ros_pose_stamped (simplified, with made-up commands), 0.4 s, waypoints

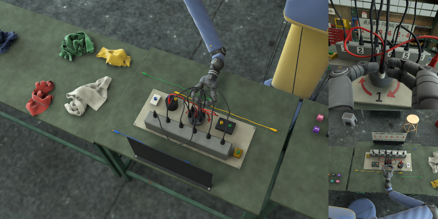R 689 -405 968, 99 9 -14, 9 -99 5, 18, tips 0 -21 159, 15 20 160, -15 20 160. Base. Camera 1499 11 2623, -36 -31 -88, -50 86 -9
pose: {position: {x: 0.6887, y: -0.4046, z: 0.9679}, orientation: {x: -0.752, y: -0.052, z: -0.657, w: 0.011}}
gripper: {position: 0.0184}
thumb: {thumb_x: 0.0000, thumb_y: -0.0213, thumb_z: 0.1591}
index: {index_x: 0.0152, index_y: 0.0196, index_z: 0.1601}
middle: {middle_x: -0.0152, middle_y: 0.0197, middle_z: 0.1603}
base: {forward: 0.0000, left: 0.0000, turn_left: 0.000}

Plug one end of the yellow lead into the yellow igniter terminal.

pose: {position: {x: 0.6781, y: -0.4062, z: 0.9679}, orientation: {x: -0.754, y: -0.064, z: -0.654, w: 0.005}}
gripper: {position: 0.0173}
thumb: {thumb_x: 0.0000, thumb_y: -0.0211, thumb_z: 0.1592}
index: {index_x: 0.0152, index_y: 0.0186, index_z: 0.1600}
middle: {middle_x: -0.0152, middle_y: 0.0196, middle_z: 0.1604}
base: {forward: 0.0000, left: -0.0002, turn_left: 0.000}
